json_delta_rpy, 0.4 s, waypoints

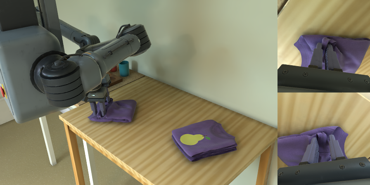R 287 148 42, 9 2 -100, -73 68 -5, 29. L 366 239 40, 14 -18 -97, 71 -67 22, 13. Base. Camera -162 -980 777, 45 76 -47, 85 -53 -5

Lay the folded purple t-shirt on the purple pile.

{"right": {"position": {"x": -28.0, "y": 26.7, "z": -4.8}, "rotation": {"roll": 3.8, "pitch": 4.2, "yaw": 0.2}}, "left": {"position": {"x": -27.0, "y": 25.7, "z": -4.3}, "rotation": {"roll": 7.3, "pitch": 8.2, "yaw": 0.5}, "grip": 0.31}, "base": {"forward": 0.2, "left": -0.2, "turn_left": 0.0}}
